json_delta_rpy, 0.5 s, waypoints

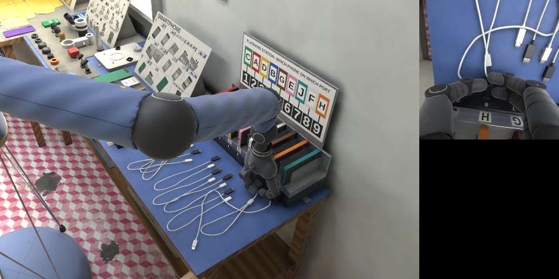R 759 -614 21, 4 -1 -100, -8 100 -2, 4, tips 0 -15 158, 15 6 159, -15 16 160. Base. Camera 108 -1206 1001, 45 60 -66, 81 -59 1

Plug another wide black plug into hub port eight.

{"arm": {"position": {"x": -5.7, "y": -0.4, "z": 0.5}, "rotation": {"roll": 0.7, "pitch": -1.7, "yaw": -1.5}, "grip": 0.00, "thumb": {"thumb_x": 0.0, "thumb_y": 7.6, "thumb_z": -4.4}, "index": {"index_x": 0.0, "index_y": -3.5, "index_z": -1.9}, "middle": {"middle_x": 0.0, "middle_y": -8.0, "middle_z": -3.6}}}
